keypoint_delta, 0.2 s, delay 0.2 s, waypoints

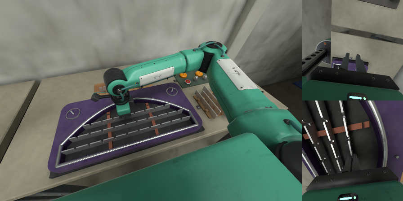R -115 451 281, 0 100 0, -29 0 96, 4. L -565 241 128, 0 100 0, -29 0 96, 22. Base. Head -17 50. Camera 1347, 0 77 64, 100 0 0

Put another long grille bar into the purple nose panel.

R500504499505500484495499518 L501500501499500499499499499 B500500500 E499500
